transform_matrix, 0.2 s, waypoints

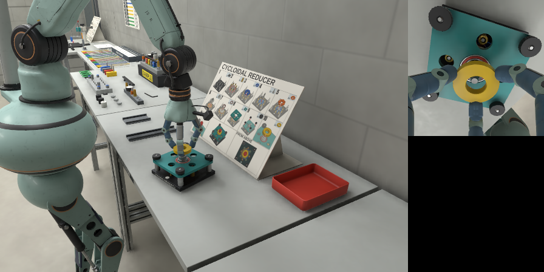R 197 -425 897, 0 0 -100, -97 23 0, 47, tips 0 -33 146, 28 17 146, -26 15 146. Base. Camera -309 -1064 1305, 62 66 -42, 73 -68 0
matrix: -0.229 -0.974 0.002 0.197 -0.974 0.229 0.001 -0.425 -0.001 -0.002 -1.000 0.897; gripper: 0.047; thumb: 0.000 -0.033 0.146; index: 0.028 0.017 0.146; middle: -0.026 0.015 0.146
base: 0.000 0.000 0.000

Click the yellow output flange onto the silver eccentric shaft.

matrix: -0.237 -0.972 0.000 0.198 -0.972 0.237 -0.005 -0.425 0.005 -0.001 -1.000 0.889; gripper: 0.033; thumb: 0.000 -0.017 0.141; index: 0.009 0.004 0.137; middle: -0.008 0.004 0.138
base: 0.000 -0.001 0.000
